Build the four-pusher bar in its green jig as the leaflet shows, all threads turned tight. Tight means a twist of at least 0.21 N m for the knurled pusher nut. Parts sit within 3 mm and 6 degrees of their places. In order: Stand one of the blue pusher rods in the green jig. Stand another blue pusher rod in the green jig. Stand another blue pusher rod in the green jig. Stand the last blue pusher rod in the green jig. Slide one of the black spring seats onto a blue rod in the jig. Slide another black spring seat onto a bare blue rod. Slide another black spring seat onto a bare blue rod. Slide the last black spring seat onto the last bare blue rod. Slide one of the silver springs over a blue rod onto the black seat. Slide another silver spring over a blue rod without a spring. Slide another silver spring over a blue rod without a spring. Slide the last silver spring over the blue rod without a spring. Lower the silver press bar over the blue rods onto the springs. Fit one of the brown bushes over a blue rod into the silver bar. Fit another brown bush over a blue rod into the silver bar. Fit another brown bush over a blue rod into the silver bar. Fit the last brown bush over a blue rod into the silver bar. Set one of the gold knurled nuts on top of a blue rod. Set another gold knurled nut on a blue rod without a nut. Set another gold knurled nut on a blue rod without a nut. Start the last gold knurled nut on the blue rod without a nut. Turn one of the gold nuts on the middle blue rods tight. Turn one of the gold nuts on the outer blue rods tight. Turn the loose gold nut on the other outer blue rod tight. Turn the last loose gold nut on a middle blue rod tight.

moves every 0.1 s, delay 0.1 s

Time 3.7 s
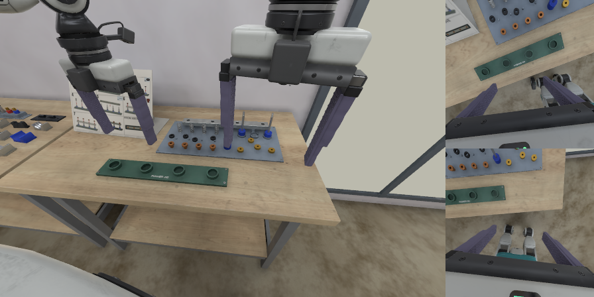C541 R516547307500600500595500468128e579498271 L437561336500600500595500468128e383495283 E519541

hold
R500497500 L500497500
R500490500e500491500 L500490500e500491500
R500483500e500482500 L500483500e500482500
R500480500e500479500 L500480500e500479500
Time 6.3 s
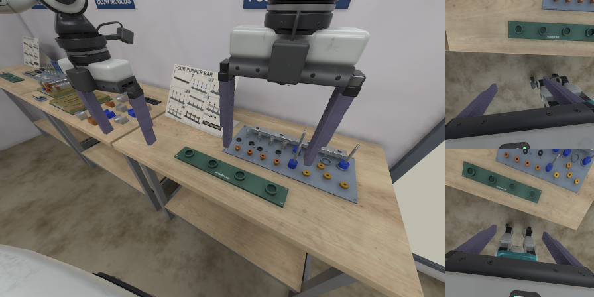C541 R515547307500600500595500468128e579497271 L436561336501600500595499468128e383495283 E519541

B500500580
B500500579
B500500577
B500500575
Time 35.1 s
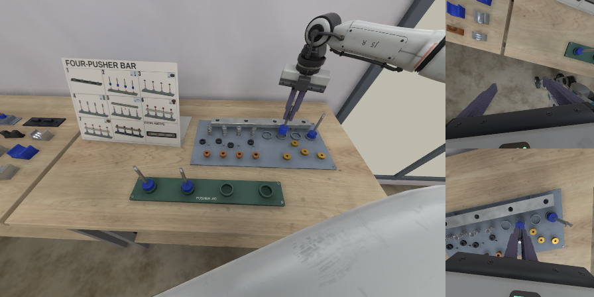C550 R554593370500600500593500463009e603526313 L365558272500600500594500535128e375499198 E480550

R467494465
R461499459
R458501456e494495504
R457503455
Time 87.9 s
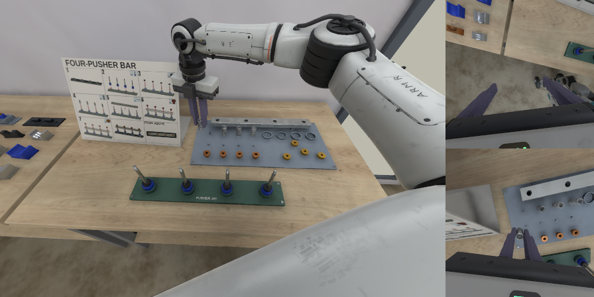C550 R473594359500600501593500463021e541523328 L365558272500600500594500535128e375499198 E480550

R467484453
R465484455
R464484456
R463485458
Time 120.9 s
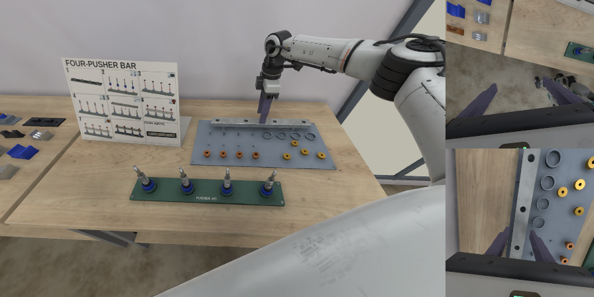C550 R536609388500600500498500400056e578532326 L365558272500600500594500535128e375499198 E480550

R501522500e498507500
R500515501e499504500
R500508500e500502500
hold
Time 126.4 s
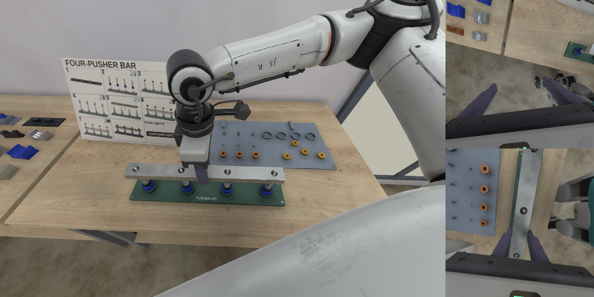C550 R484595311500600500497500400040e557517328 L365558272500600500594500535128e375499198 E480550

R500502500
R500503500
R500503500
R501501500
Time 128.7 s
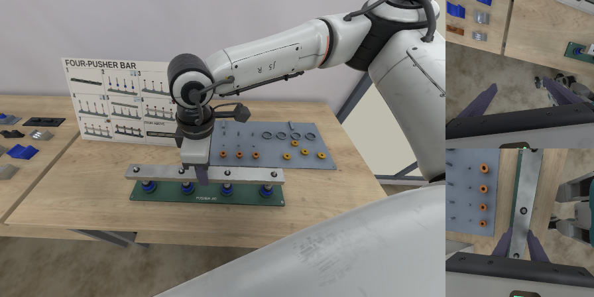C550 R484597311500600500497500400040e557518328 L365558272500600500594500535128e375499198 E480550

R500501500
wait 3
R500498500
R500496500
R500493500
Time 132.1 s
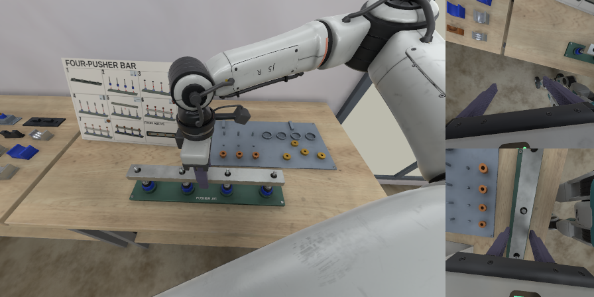C550 R484597312500600500496500400053e557518328 L365558272500600500594500535128e375499198 E480550

R500496500
R500484501500499500500
R500473503500496500500
R499468508500491500500
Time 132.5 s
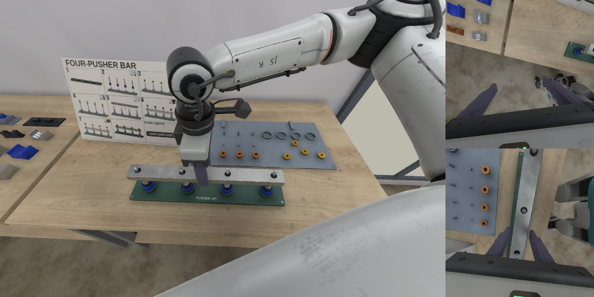C550 R484591312500600500499500400053e558515327 L365558272500600500594500535128e375499198 E480550

R499473515500484500500
R499486523500476499500
R498502530500470499500
R497519537500463500500
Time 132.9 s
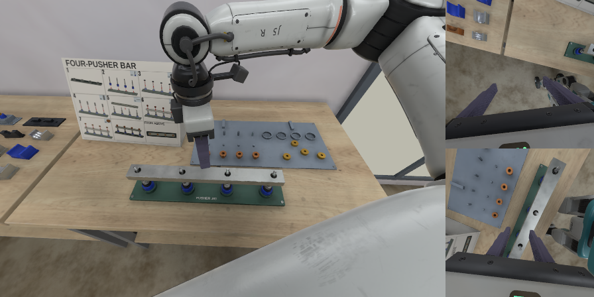C550 R483584322500600500533500406053e558516327 L365558272500600500594500535128e375499198 E480550

R497531540500460500500e497522505
R497536538501461500500e496521504
R497535534501464501500e496519503
R498531529501470500500
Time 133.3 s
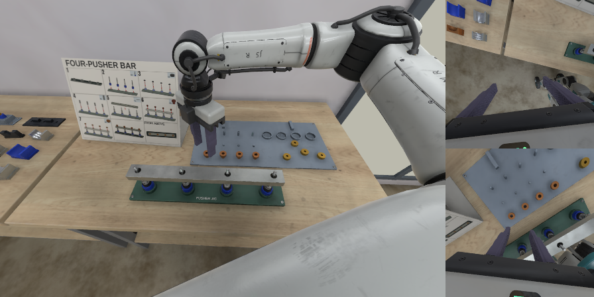C550 R482599338500600499579500439053e556525329 L365558272500600500594500535128e375499198 E480550

R498524523501477500500
R499516515501483500500
R499509509501490501500
R499504504500496501500
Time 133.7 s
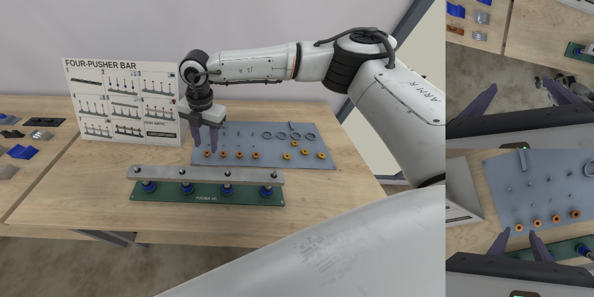C550 R481607346500600500593500462053e554530330 L365558272500600500594500535128e375499198 E480550

R500501501500499500500
hold
hold
hold
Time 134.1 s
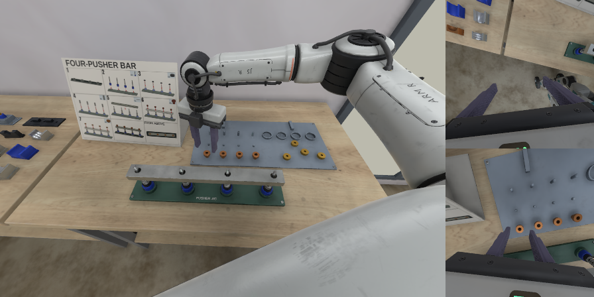C550 R481607346500600500593500463053e554530330 L365558272500600500594500535128e375499198 E480550

R500511500500500500487
R500521499
R500521499
R500515500
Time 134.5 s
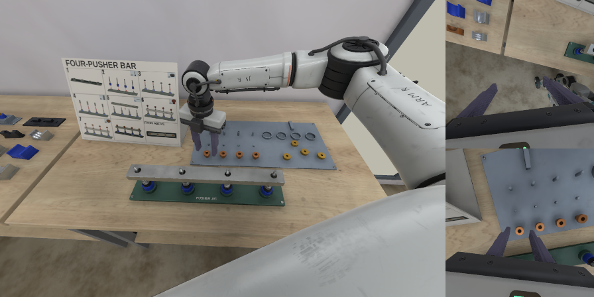C550 R482613346500600500593500463040e554533330 L365558272500600500594500535128e375499198 E480550

R500508500
hold
hold
R500500500
hold
hold
R500500500500500500460
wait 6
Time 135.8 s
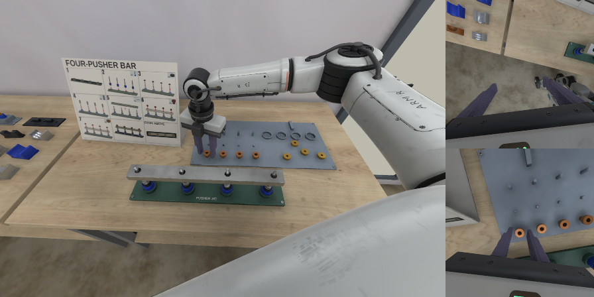C550 R481616346500600500593500463040e554534330 L365558272500600500594500535128e375499198 E480550

hold
hold
hold
R500493500
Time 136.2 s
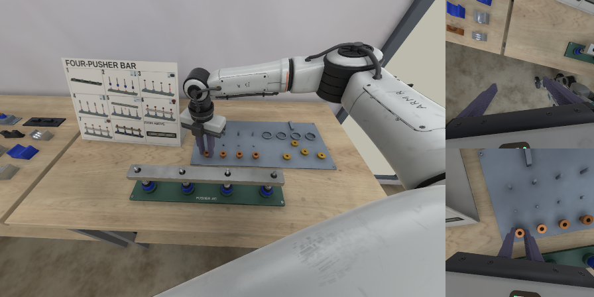C550 R481616346500600500593500463025e554534330 L365558272500600500594500535128e375499198 E480550

R500480500
R497469498
R491465492
R483462485
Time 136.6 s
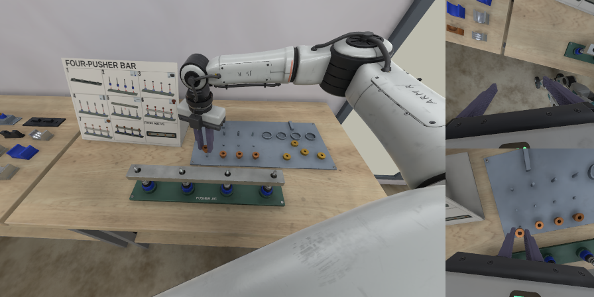C550 R480604344500600500593500463025e553529329 L365558272500600500594500535128e375499198 E480550

R477458480
R473456476
R471455473
R469455473
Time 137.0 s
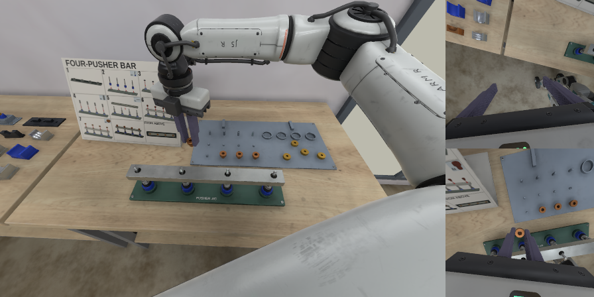C550 R468585334500600500593500463025e543519327 L365558272500600500594500535128e375499198 E480550

R468455474
R467456475
R466456477
R468460481
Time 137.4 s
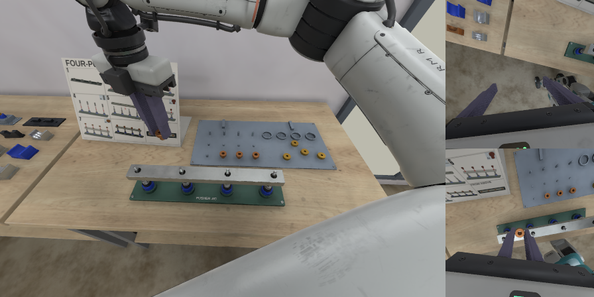C550 R454565323500600500593500463025e528510320 L365558272500600500594500535128e375499198 E480550

R472467486
R476480491
R480495494
R484516496
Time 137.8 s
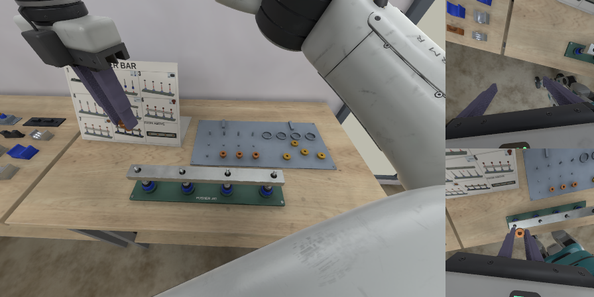C550 R443555318500600500593500463025e516505312 L365558272500600500594500535128e375499198 E480550

R488537498
R493547499e499518507
R496545499
R499535499
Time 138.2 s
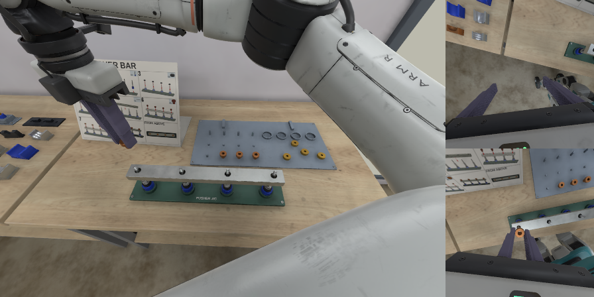C550 R440573317500600500593500463025e514513314 L365558272500600500594500535128e375499198 E480550

R500524500
R500514501
hold
hold
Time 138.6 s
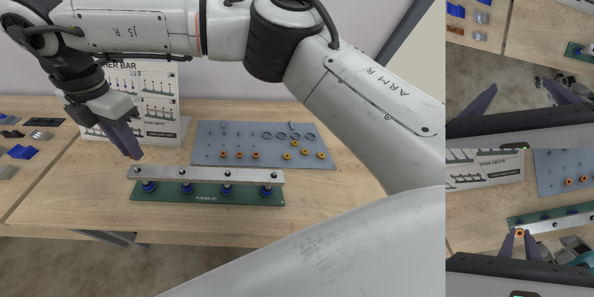C550 R439581317500600500593500463025e514516316 L365558272500600500594500535128e375499198 E480550

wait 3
R500500500
hold
hold
R498501493
R495501487
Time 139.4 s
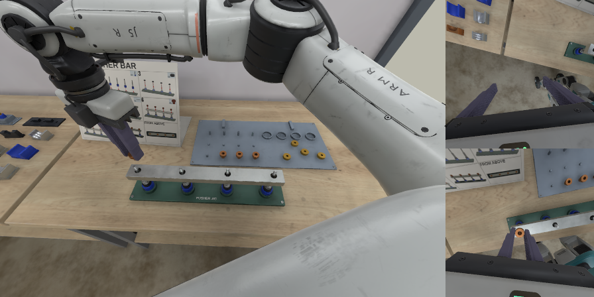C550 R439581316500600500593500463025e514516315 L365558272500600500594500535128e375499198 E480550

R496503489
R498505494
R499507498
R500508500
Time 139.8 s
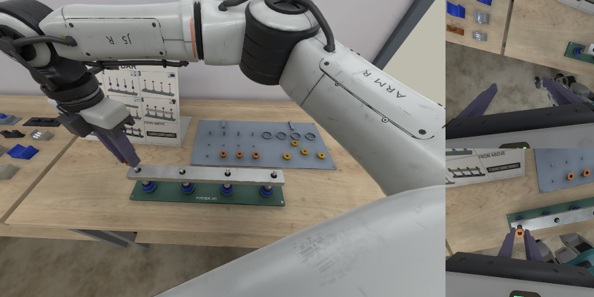C550 R438583313500600500593500463025e513517315 L365558272500600500594500535128e375499198 E480550

R500510500
R500511501
R500511501
R500510500
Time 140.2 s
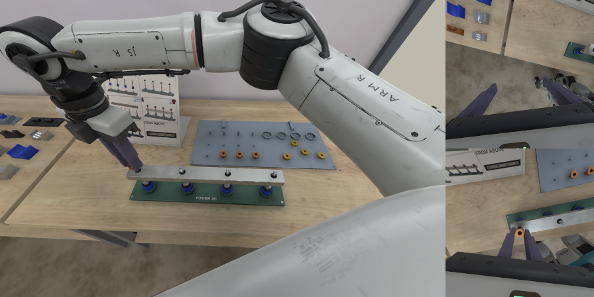C550 R438587313500600500593500463025e513520315 L365558272500600500594500535128e375499198 E480550

R500511500
R501511500
R500509500
R500506500
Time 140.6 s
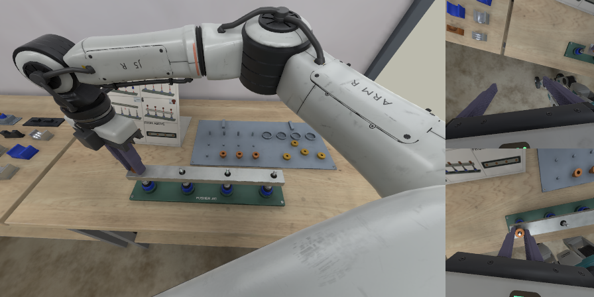C550 R438592313500600500593500463025e513522316 L365558272500600500594500535128e375499198 E480550

hold
hold
R500501500500500500515
hold
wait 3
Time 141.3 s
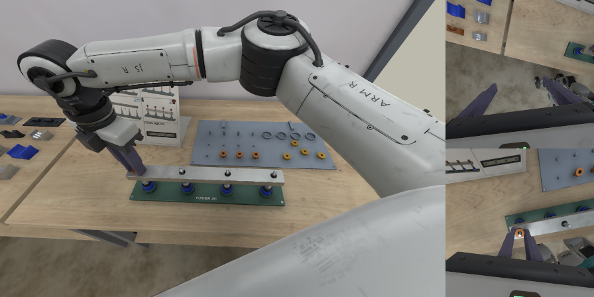C550 R438592313500600500593500463025e513522316 L365558272500600500594500535128e375499198 E480550

hold
hold
hold
R501497500
R502484501
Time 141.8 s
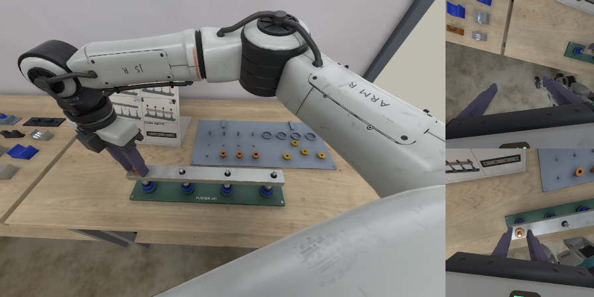C550 R438593313500600500593500463040e513522316 L365558272500600500594500535128e375499198 E480550

R505471504
R515469508
R525475513
R536490519
